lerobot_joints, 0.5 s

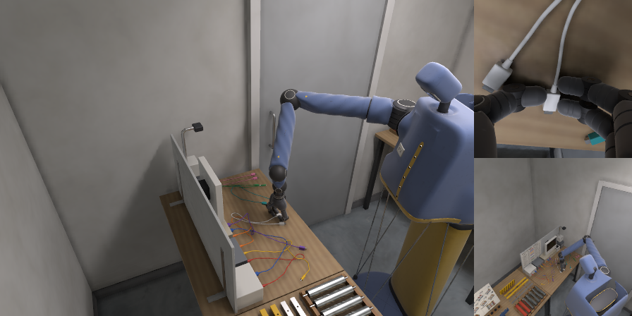R joints 93 30 -126 104 -66 -8 -140, 679 -218 5, -2 -17 -98, 55 -83 13, 12, tips 0 -19 159, 15 14 160, -15 16 161. Torso joints 797. Base. Camera 974 1208 1389, -4 -83 -56, -100 7 -3
{"j1.pos": 92.7, "j2.pos": 29.7, "j3.pos": -126.1, "j4.pos": 104.3, "j5.pos": -65.6, "j6.pos": -8.0, "j7.pos": -139.9, "grip.pos": 8, "thumb_x.pos": 0.0, "thumb_y.pos": -18.9, "thumb_z.pos": 158.6, "index_x.pos": 15.2, "index_y.pos": 14.3, "index_z.pos": 160.3, "middle_x.pos": -15.2, "middle_y.pos": 16.3, "middle_z.pos": 161.0, "t1.pos": 796.6, "forward.pos": 0.0, "left.pos": 0.0, "turn_left.pos": 0.0}

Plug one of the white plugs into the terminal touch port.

{"j1.pos": 92.7, "j2.pos": 29.7, "j3.pos": -126.2, "j4.pos": 104.3, "j5.pos": -65.6, "j6.pos": -8.1, "j7.pos": -139.9, "grip.pos": 6, "thumb_x.pos": 0.0, "thumb_y.pos": -17.8, "thumb_z.pos": 157.5, "index_x.pos": 15.2, "index_y.pos": 7.0, "index_z.pos": 159.1, "middle_x.pos": -15.2, "middle_y.pos": 14.9, "middle_z.pos": 159.0, "t1.pos": 796.4, "forward.pos": 0.1, "left.pos": 0.0, "turn_left.pos": 0.0}
